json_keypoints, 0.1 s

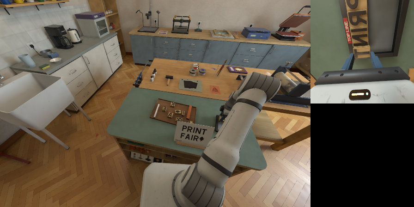R 560 -360 48, 0 0 -100, -94 35 0, 49. Base. Camera 4 154 769, 69 4 -73, 6 -100 0
{"arm": {"points": [560.1, -359.4, 167.6, 592.8, -371.9, 47.7, 528.1, -347.5, 47.4]}, "base": [0.0, 0.0, 0.000]}

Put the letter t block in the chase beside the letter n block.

{"arm": {"points": [561.9, -359.2, 159.1, 590.8, -370.4, 39.3, 533.7, -348.8, 39.0]}, "base": [0.1, 0.0, 0.000]}
